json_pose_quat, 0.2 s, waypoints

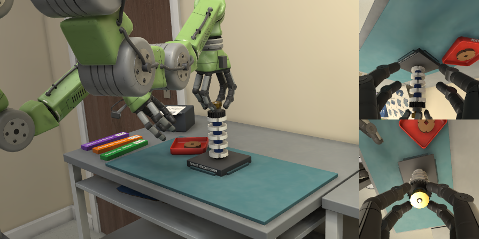R 586 5 1067, 0 -1 -100, 98 -18 0, 25, tips 19 -21 146, 18 20 147, -18 21 147, -18 -20 146. L 488 101 1009, 44 -43 -79, 69 72 0, 65, tips 18 40 146, 18 -40 147, -18 -40 147, -18 40 147. Base. Camera -280 -789 1353, 65 71 -27, 72 -69 -7
{"right": {"position": [0.586, 0.005, 1.067], "rotation": [0.003, 0.769, 0.639, -0.001], "gripper": 0.025, "thumb": [0.019, -0.021, 0.146], "index": [0.018, 0.020, 0.147], "middle": [-0.018, 0.021, 0.147], "ring": [-0.018, -0.020, 0.146]}, "left": {"position": [0.488, 0.101, 1.009], "rotation": [0.302, 0.353, 0.877, -0.123], "gripper": 0.065, "thumb": [0.018, 0.040, 0.146], "index": [0.018, -0.040, 0.147], "middle": [-0.018, -0.040, 0.147], "ring": [-0.018, 0.040, 0.147]}, "base": [0.000, 0.000, 0.000]}

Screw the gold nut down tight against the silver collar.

{"right": {"position": [0.586, 0.004, 1.067], "rotation": [0.001, 0.589, 0.808, -0.001], "gripper": 0.024, "thumb": [0.019, -0.020, 0.146], "index": [0.018, 0.021, 0.147], "middle": [-0.018, 0.020, 0.147]}, "left": {"rotation": [0.302, 0.353, 0.877, -0.122], "thumb": [0.018, 0.041, 0.146], "middle": [-0.018, -0.039, 0.147]}}
